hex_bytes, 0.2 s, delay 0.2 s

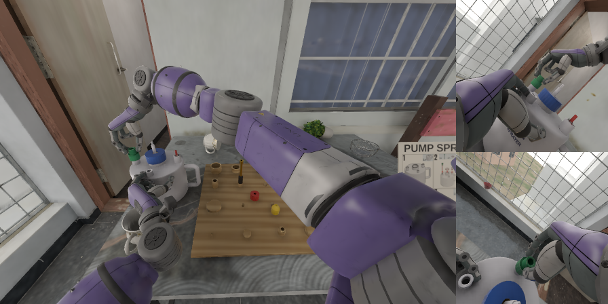R -316 250 444, 0 100 0, -98 0 -18, 20, tips 15 28 124, 24 64 125, 6 62 125, -10 40 66. L -217 310 375, 7 13 99, 98 20 -10, 41, tips 15 -8 125, 15 -85 125, 6 -44 74, -10 -40 66. Base. Head -48 31. Camera 442, 0 51 86, 100 0 0

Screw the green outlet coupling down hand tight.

7F97FB7FC7FD7FF9E2FCC80B89D7E77F47FE7F48007D77E78008007E5800800800800800800963800800800800800800800800800800800800800800800800800
